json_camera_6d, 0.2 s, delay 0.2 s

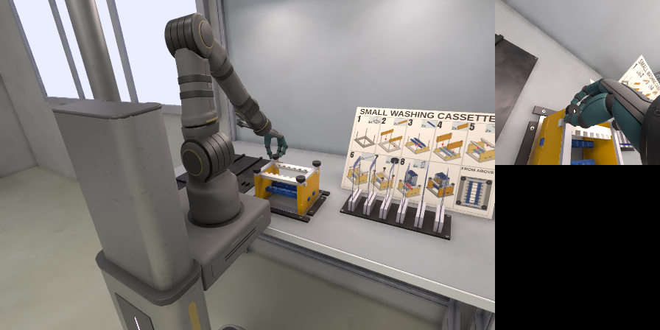R 100 -37 1012, 8 91 39, 87 -26 42, 18, tips 14 24 105, 19 54 104, 1 55 103. Base. Camera 502, -8 -91 -40
{"arm": {"position": [0.100, -0.037, 1.012], "rotation": [-0.490, -0.307, 0.816, 0.868, -0.262, 0.422], "gripper": 0.018, "thumb": [0.014, 0.024, 0.105], "index": [0.019, 0.054, 0.104], "middle": [0.001, 0.055, 0.103]}, "base": [0.000, 0.000, 0.000]}

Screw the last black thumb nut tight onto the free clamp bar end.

{"arm": {"position": [0.101, -0.038, 1.012], "rotation": [-0.063, -0.390, 0.919, 0.995, -0.101, 0.025], "gripper": 0.003, "thumb": [0.016, 0.055, 0.092], "index": [0.017, 0.037, 0.097], "middle": [0.004, 0.039, 0.094]}, "base": [0.000, 0.000, 0.000]}
